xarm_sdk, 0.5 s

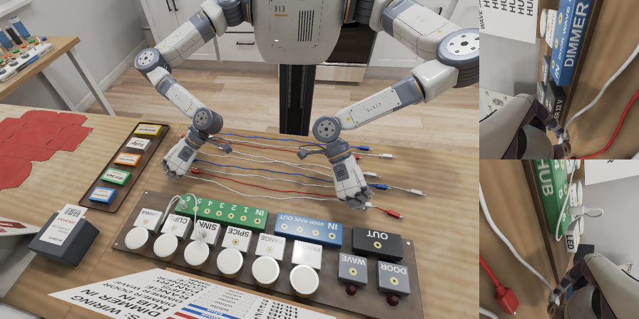R 580 -334 836, -1 -70 -71, 100 -1 0, 2, tips 15 34 124, 16 57 125, 7 45 63, -10 42 56, -22 42 51. L 591 249 844, 3 69 -73, -100 5 0, 0, tips 16 -36 124, 16 -59 126, 7 -45 63, -10 -43 56, -22 -42 51. Base. Camera 1011 91 1485, -61 -25 -75, -25 96 -12
right.set_servo_cartesian([580.3, -334.0, 835.8, 179.9, 44.7, 89.1])
right.set_gripper_position(13)
right.move_thumb(15.0, 34.3, 123.8)
right.move_index(16.3, 56.8, 125.5)
right.move_middle(6.8, 44.8, 62.9)
right.move_ring(-10.2, 42.4, 55.9)
right.move_little(-21.8, 41.8, 51.1)
left.set_servo_cartesian([590.6, 248.9, 844.3, -179.9, 43.5, -92.6])
left.set_gripper_position(4)
left.move_thumb(15.7, -36.3, 124.2)
left.move_index(15.8, -58.7, 126.0)
left.move_middle(6.7, -44.8, 62.8)
left.move_ring(-10.0, -43.4, 55.7)
left.move_little(-21.9, -41.7, 51.0)
base.move(0.0, 0.0, 0.0)

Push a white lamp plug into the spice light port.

right.set_servo_cartesian([580.1, -307.7, 917.8, 179.7, 31.9, 89.1])
right.set_gripper_position(0)
right.move_thumb(16.8, 40.5, 121.8)
right.move_index(17.0, 49.8, 122.5)
right.move_middle(6.8, 44.8, 62.7)
right.move_ring(-10.2, 43.2, 55.5)
right.move_little(-21.4, 41.8, 51.3)
left.set_servo_cartesian([587.6, 195.8, 939.3, -180.1, 23.4, -92.3])
left.set_gripper_position(5)
left.move_thumb(18.2, -44.5, 122.1)
left.move_index(16.8, -48.6, 123.0)
left.move_middle(6.7, -44.8, 62.7)
left.move_ring(-10.1, -43.7, 55.4)
left.move_little(-21.5, -41.7, 51.2)
